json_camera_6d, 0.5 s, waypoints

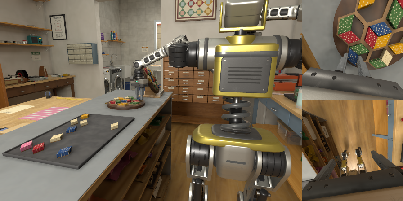R 515 -237 1018, 1 97 24, 96 6 -28, 110. L -74 -21 1226, 2 97 24, -77 -14 62, 29. Base. Camera 313, -1 -97 -24
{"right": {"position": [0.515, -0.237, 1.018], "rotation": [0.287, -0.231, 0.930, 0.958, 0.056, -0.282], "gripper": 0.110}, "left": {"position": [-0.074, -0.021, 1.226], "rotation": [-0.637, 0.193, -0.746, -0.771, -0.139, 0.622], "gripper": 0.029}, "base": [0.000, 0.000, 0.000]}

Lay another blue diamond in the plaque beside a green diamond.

{"right": {"position": [0.515, -0.238, 1.018], "rotation": [0.287, -0.232, 0.929, 0.958, 0.057, -0.282], "gripper": 0.110}, "left": {"position": [-0.074, -0.014, 1.228], "rotation": [-0.631, 0.194, -0.751, -0.775, -0.138, 0.616], "gripper": 0.044}, "base": [0.000, 0.000, 0.000]}
